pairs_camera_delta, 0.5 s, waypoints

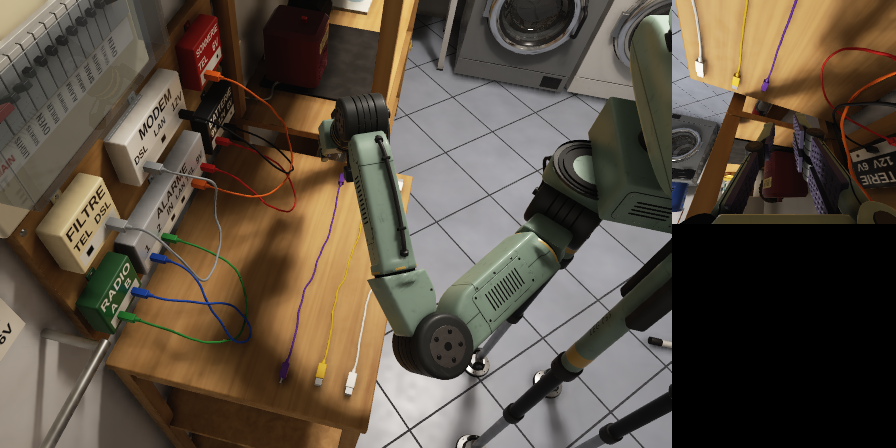R -7 -153 1004, -19 5 98, -97 14 -19, 23. Base. Camera 873, 6 -61 -79

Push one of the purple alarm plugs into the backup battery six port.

position x=+19 y=+30 z=+104 rotation rx=-1.3 ry=+14.6 rz=+18.1 | base forward=+0 left=+0 turn_left=+0.0
